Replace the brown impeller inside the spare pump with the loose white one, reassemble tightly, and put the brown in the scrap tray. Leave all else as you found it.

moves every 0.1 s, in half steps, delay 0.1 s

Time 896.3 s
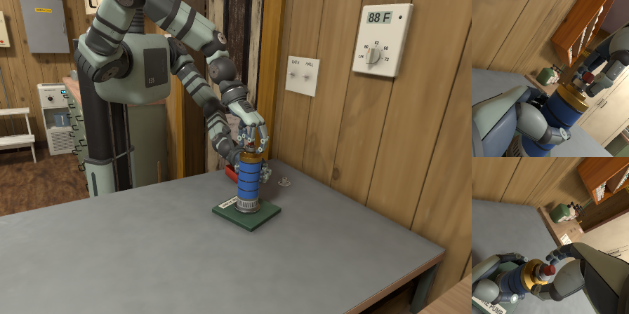C522 R512568438500600500558500419047t513510605i519569605m505569605r492534555e445480447 L512588440480503402402500520052t513493604i517429605m504429605r490430602e481574557

Lt501481498
Lt500483499i500508500m500504500
Lt500484499i500507500
Lt500485499r500502500
Lt501483498i500508499m500504499
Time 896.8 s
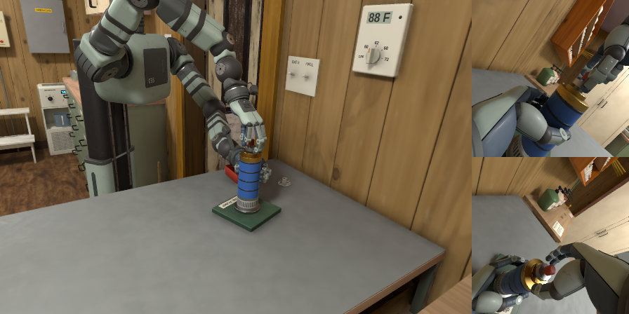C522 R512568438500600500555500416046t513510605i519569605m505569605r492534555e446480448 L512588440480504402402500520052t513494604i518429605m504428605r490430602e481574557

Lt501480498i500510499m500505499
Lt501479498
R498498501t500503500i500496500m500496500 Lt501480498
Rt500507500i500493500m500493500 Lt501481498
Rt500510500i500490500m500490500
R500500503t500511500i500489500m500490500
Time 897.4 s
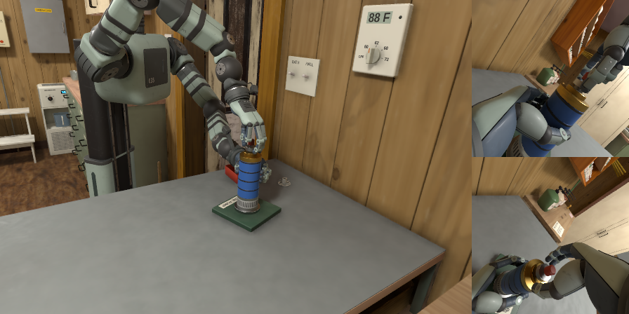C522 R512568438500600500555500416037t513514605i519564605m505564605r492534555e446480448 L512588440480504402402500520052t513494604i518429605m504429605r490430602e481574557

Rt500506499i500497500m500497499
R500500503t501518495i499492498m500492497r500500498 Li500509500
Rt503531487i499486495m499486494 Lt500482499
Rt505537482i498482493m499483492r500500498
Rr500500498 Lt501480498
